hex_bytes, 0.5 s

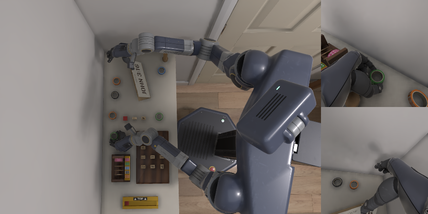R -189 1213 398, -9 97 -24, -94 0 35, 96, tips 15 -12 123, 21 106 124, 4 106 125, -13 107 122, -28 104 102. L -239 1387 61, -51 75 42, 63 0 78, 21, tips 15 -22 124, 15 -72 126, 6 -44 70, -10 -40 62, -21 -40 56. Base. Camera 1405, 0 99 15, 100 0 0

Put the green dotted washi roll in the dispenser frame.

8008008008008008000008008008008008008008008008008008008008008008008A575A6237EA511A23EFF7F67F17FF8008008008007FF7CB8017FA7DA7F67F27D4800800800
